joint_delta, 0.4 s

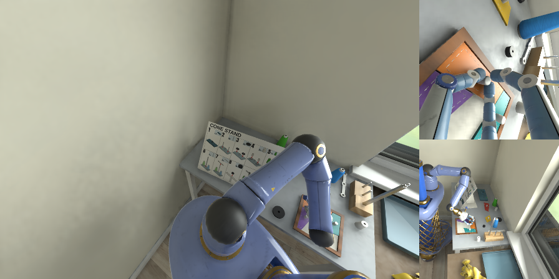R joints -92 -74 136 120 -38 -82 90, -136 -470 33, 11 -79 -60, -77 -45 45, 11, tips 0 -15 146, 9 5 144, -13 8 146. Torso joints 551. Base. Camera 1 103 822, 52 -40 -76, -62 -79 0

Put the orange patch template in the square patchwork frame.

R500500500500500500500506t500496500i503502500m497502500 B500500500
